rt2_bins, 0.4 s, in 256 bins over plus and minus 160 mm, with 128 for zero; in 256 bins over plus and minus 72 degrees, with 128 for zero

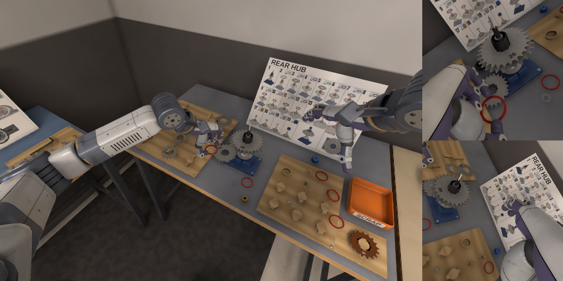R 502 -169 257, 0 0 -100, 93 37 0, 96, tips 15 -36 107, 21 130 106, 4 130 108, -12 131 104, -30 124 84. L 545 114 115, -12 -17 -98, -88 47 3, 23, tips 17 -21 107, 17 -72 108, 6 -45 66, -10 -42 58, -21 -41 53. Base. Head 13 45. Camera 129 18 596, 68 16 -71, 23 -97 0

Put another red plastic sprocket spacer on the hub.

0 128 128 128 128 128 128 0 128 128 128 128 128 128 128 128 128 128 128 128 128 128 128 149 97 185 128 128 127 234 128 128 128 128 128 128 128 128 128 128 128 128 128 128 128 128 128 128 128 128
